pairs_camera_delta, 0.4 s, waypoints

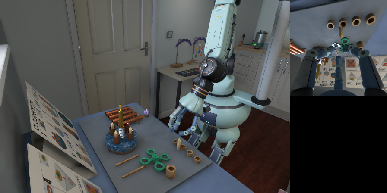R 121 124 672, -46 86 21, -4 21 -98, 25, tips 0 -21 147, 18 10 146, -18 10 146. Base. Camera 509, 1 -90 -43

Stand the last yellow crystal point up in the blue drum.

position x=+15 y=+15 z=+6 rotation rx=-1.6 ry=-0.5 rz=-0.3 grip=-1 thumb thumb_x=+0 thumb_y=-1 thumb_z=+0 index index_x=+0 index_y=+0 index_z=+0 middle middle_x=+1 middle_y=+0 middle_z=+0
